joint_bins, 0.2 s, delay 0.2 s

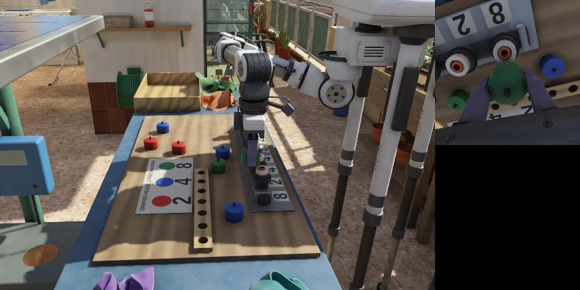R joints 14 107 -79 117 -70 92 -76, 519 304 135, 0 0 -100, -2 100 0, 45. Torso joints 583. Base. Camera 577 1125 548, 3 -91 -42, -100 -3 0

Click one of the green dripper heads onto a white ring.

128 128 128 129 128 128 129 82 128 128 128 128
